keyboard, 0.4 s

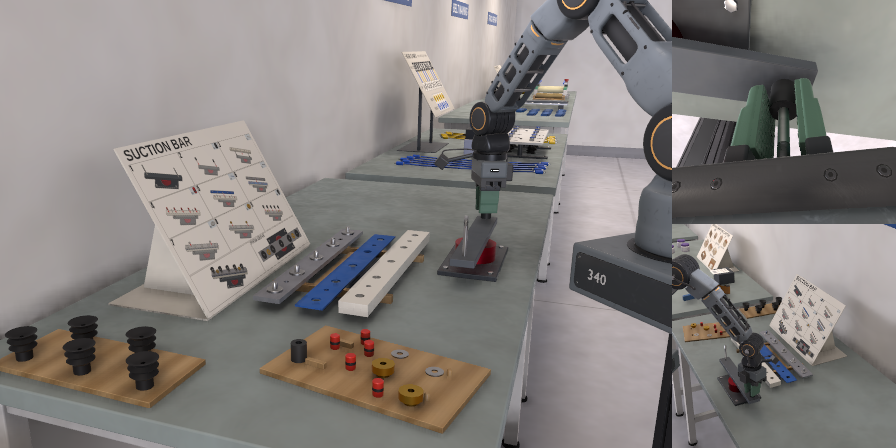R 324 331 1345, 0 100 0, -1 0 100, 20. Base. Camera 416, 0 27 96, 100 0 0

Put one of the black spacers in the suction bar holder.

> f1 z12
